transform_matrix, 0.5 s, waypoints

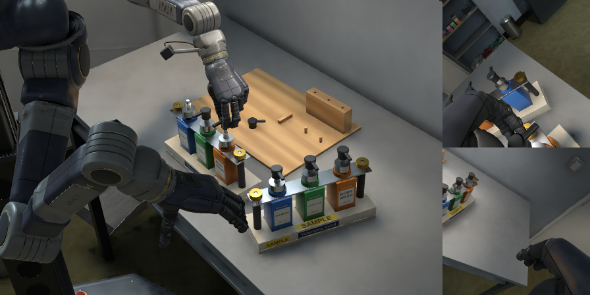R 271 -522 384, 0 0 -100, 98 20 0, 96, tips 15 -12 123, 21 106 124, 4 106 125, -13 107 122, -28 104 102. L 399 -24 207, 0 0 -100, -28 96 0, 15, tips 15 -31 124, 24 -60 125, 6 -61 125, -10 -43 56, -22 -42 51. Base. Camera 212 -1287 1160, 10 77 -63, 98 -19 -7
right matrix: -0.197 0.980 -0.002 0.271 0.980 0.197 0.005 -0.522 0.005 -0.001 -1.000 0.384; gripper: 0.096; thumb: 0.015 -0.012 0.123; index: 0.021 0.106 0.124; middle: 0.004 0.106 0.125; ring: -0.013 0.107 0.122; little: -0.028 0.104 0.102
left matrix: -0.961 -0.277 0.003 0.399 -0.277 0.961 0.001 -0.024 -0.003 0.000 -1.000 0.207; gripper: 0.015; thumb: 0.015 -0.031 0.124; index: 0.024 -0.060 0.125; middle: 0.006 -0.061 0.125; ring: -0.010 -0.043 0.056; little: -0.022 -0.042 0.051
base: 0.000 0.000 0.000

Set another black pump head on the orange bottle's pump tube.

right matrix: -0.197 0.980 -0.002 0.271 0.980 0.197 0.004 -0.521 0.004 -0.001 -1.000 0.384
left matrix: -0.960 -0.281 0.004 0.399 -0.281 0.960 -0.002 -0.021 -0.003 -0.003 -1.000 0.203; gripper: 0.000; thumb: 0.017 -0.050 0.117; index: 0.023 -0.050 0.122; middle: 0.005 -0.051 0.121
